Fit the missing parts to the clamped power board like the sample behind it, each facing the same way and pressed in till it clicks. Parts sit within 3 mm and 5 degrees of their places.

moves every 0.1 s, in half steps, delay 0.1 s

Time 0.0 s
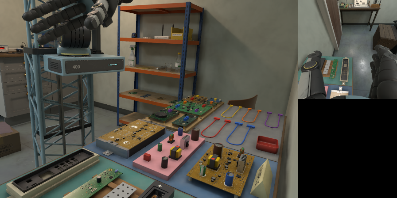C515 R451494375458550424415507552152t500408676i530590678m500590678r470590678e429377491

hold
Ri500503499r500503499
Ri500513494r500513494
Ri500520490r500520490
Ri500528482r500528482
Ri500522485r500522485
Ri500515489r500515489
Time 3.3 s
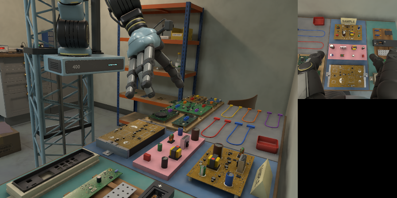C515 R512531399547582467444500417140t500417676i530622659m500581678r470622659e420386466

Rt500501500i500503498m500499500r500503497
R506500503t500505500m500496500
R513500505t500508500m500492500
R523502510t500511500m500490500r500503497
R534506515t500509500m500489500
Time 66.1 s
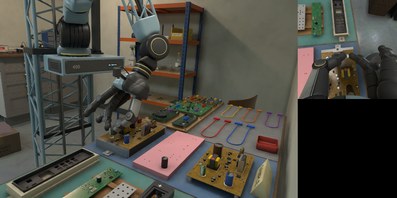C515 R474564401458582461427495569008t500483676i530599675m500514678r470601674e452406448

R500506500
R500506498500502500500
R500504500
R500506500
R500506500
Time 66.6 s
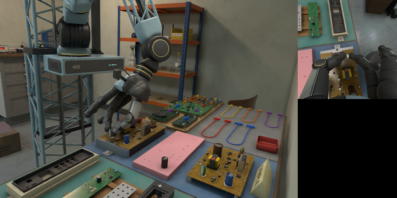C515 R475565400456582464431495572008t500483676i530599675m500514678r470601674e453408447

R500506500
hold
hold
hold
R500504500t500508497m500485494
R500508500t500514494m500477489r500501499
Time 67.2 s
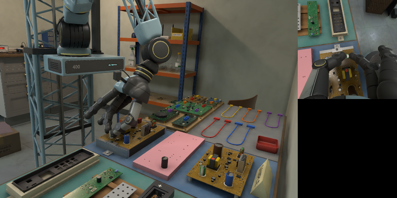C515 R475566400456582464431495572007t500483675i530599675m500514678r470601674e453409447

R500512500t500516493m500475487r500500499
R500514500i500499500m500474487r500499500
R500512500r500497501
Ri500498500r500495502
R500508500i500497501r500495502
R500502500
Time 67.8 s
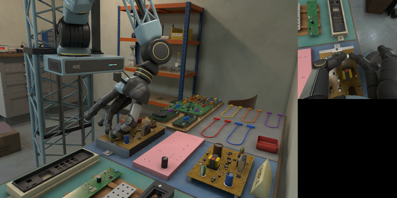C515 R475567400455582463431495572006t500484675i530596676m500514677r470597675e454409446

R500500500
R500496500
hold
hold
R500498500t500512495m500481491
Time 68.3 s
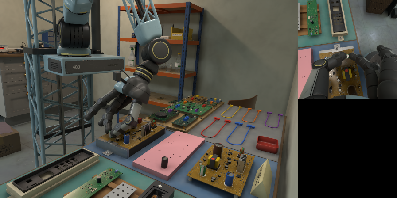C515 R474566400456582464431494572006t500484675i530595676m500514677r470595676e453409447

R500500500t500504499m500493498
R500498500t500499500m500501500
R500496500
R500488500t500499499
R500476500m500500499
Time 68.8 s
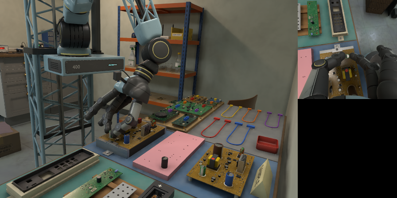C515 R475565400456582464431495572010t500482675i530595676m500516678r470595676e453408447

R500456502t500497500m500502500
R502438502t500498500i500510495r500510495
R510418501t500494501i500517491m500506501r500519489
R518408500t500491501i500517491m500508500r500520488
R528418501t500489501i500516489m500511500r500519487
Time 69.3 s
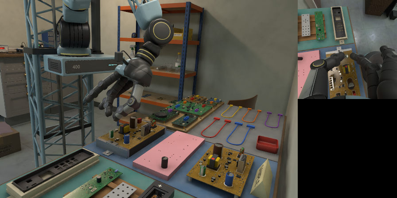C515 R477548401456582463431495572019t500478675i530609669m500521678r470611667e446398456

R534438501t500487501i500514489m500512500
R532466501t500487500i500511491m500512500r500508493
R526486501t500487500i500508494m500512500r500504496
R512496501t500487500m500512500r500503498
Rt500487500m500512500
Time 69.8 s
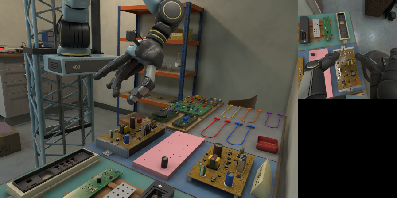C515 R484538401456582464431495572054t500460676i530624657m500538678r470624657e446395460

Rt500487500m500512500
Rt500487500m500512500
Rt500489500m500511500
hold
hold
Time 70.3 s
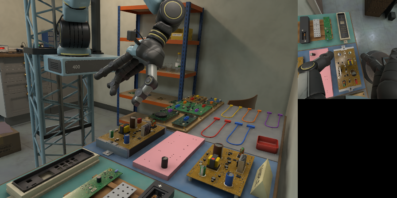C515 R484538401456582464431495572086t500444676i530624657m500554678r470625657e446395460

hold
hold
hold
hold
hold
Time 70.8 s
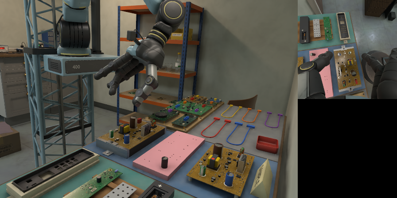C515 R484538401456582464431495572089t500443676i530624657m500555678r470625657e446395460

hold
hold
hold
